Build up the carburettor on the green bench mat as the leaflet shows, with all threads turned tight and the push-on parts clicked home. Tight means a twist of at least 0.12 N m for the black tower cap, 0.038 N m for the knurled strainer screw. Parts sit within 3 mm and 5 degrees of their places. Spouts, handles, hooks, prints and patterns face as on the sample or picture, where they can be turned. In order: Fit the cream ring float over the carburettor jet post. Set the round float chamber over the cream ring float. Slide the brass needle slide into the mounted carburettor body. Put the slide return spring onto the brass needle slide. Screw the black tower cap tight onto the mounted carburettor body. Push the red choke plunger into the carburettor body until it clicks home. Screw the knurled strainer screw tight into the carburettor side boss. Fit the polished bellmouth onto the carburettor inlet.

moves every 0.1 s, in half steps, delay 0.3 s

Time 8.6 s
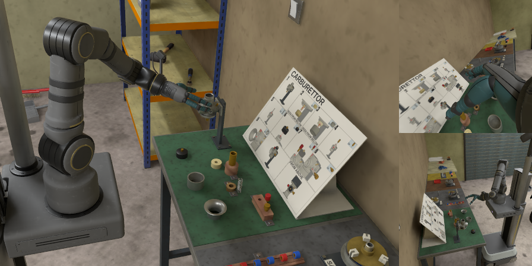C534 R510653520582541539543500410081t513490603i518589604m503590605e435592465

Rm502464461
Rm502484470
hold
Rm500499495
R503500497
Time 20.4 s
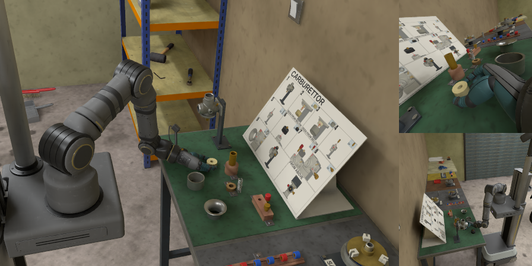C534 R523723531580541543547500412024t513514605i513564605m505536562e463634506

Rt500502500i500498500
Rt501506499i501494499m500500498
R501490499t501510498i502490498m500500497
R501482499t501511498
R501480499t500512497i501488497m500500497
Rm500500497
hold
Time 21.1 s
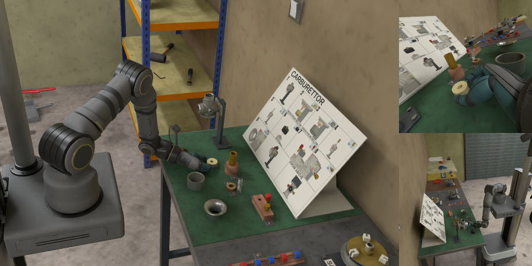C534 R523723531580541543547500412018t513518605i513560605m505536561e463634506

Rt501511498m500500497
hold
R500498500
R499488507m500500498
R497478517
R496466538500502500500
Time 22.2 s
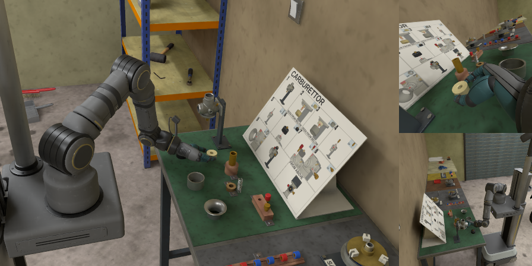C534 R522716536581541543547500412017t512518604i513559605m505536554e461630505

R484456574
R489458551
R495470528500500500500
hold
hold
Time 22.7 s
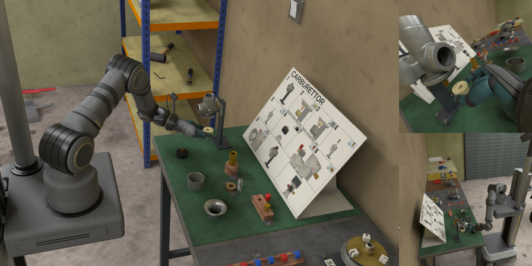C534 R519706556582541541545501411018t512518604i513559605m505537553e457631508

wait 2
R500498497501500499500
R500496497503500500500
R500492497
R500488497
R500480497
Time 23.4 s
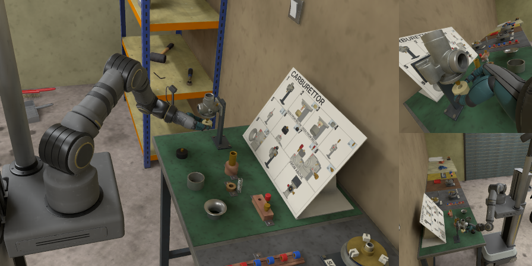C534 R518702560582540541545501411018t512518604i513559605m505537553e456631509

R501474499
R501470499e504486490
R501472499
R501474499
R501480499501500499500t502509498i501492498m500501499
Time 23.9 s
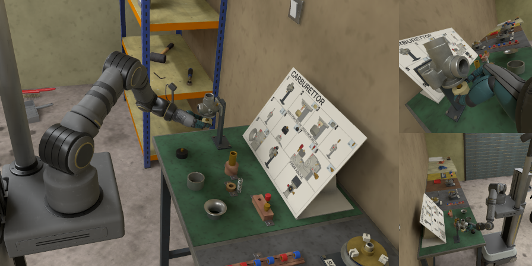C534 R518699560582540542545502411018t512518604i513559605m505537553e455629508

R501490496505500489500t500503500i500497500m500500499
R503500491512500479500t500499500i500501500m500499500
R504508490525502477500t499499500i500501500m500499501
R504510490537502482500t500499500i500502500
R504512493544504495500t500499500i500503500
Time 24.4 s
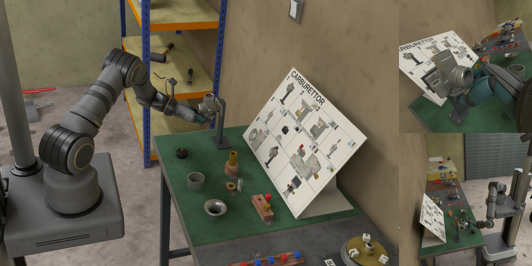C534 R518695560582539542545502411019t513518604i513560605m505538553e456626506

R501510496545502505500t500502500i500497500m500500509
R501508499540502511500t500505500i500497500
R499506501534502511500t501510499i501493499m500500506
R499504504524502510500t501514498i501491498m500501498
R499500504518500507500i501491498m500500497
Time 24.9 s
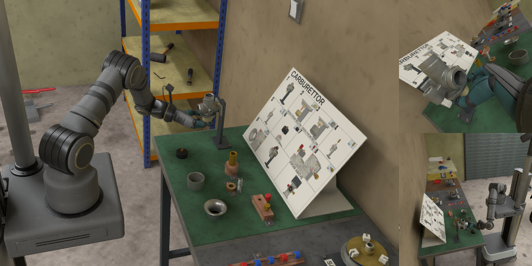C534 R518696559586519547544519412024t512513605i513562605m505536555e455628507

R499498504513500507500t501513497i501492498
R499498501510500504500t501512498i501494499m500500497
R497500503494500497500
R499500504477500489500
R499502504462500482500t501507499i500497499m500500498
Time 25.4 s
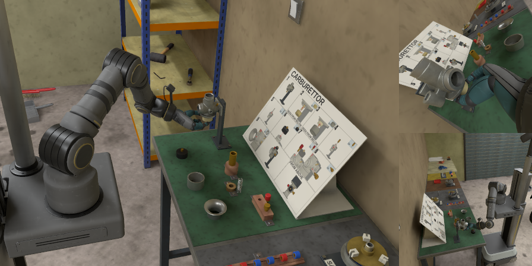C534 R517697560585516550542538417013t512519604i513552604m505536558e456626506

R499504504457500478500t501504499i500499499m500500498
R499506501456500477500t500501500i500499500m500501499
R499506501457500478500i500497500m500500501
R501504499459500479500t500504499i501492498m500500501
R501504496463500481500t501506498i501494498m500500499
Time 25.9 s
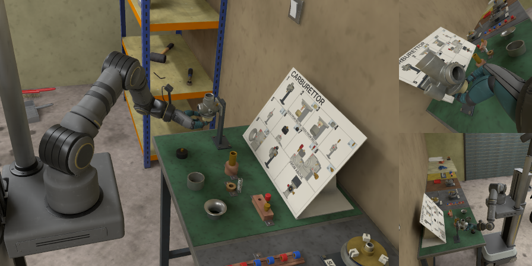C534 R517697561586517547544522413010t513523604i513554604m505537555e454630509

R503502494476500488500t501507498i501494498
R503500491491500494500i501494499
R503496491509500506500t500504499i501493498m500501499e513488493
R504492493520500511500t500503500m500501499
R503488494520500511500t500503500i501494499
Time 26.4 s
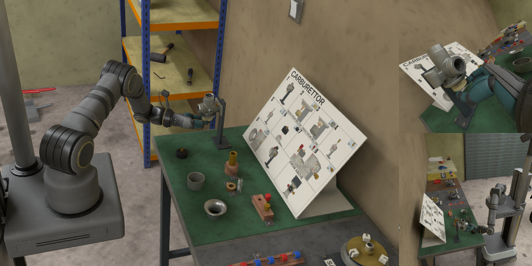C534 R517699560589517543544490411004t514528603i513552604m505537554e452638513

R501486499516500507500t500502500i500497500
R501484499510500504500t501502500i500498500
R501480499509500503500t502503499i500497499
R501480499509500503500t504504499i501496498
R503480497t505505499i501493498
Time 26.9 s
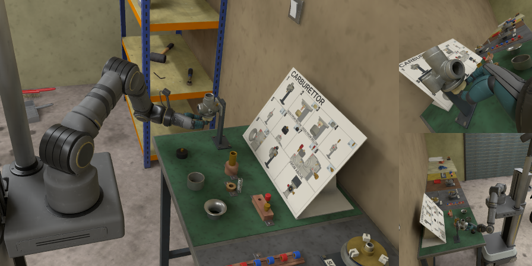C534 R518698560588518544545500411001t512530603i514549604m505538553e454634511

R503480497504500501500t503504499
Rt503505499i501492498
Rt504505499
Rt504504499i501493498
Rt504502500i501494499
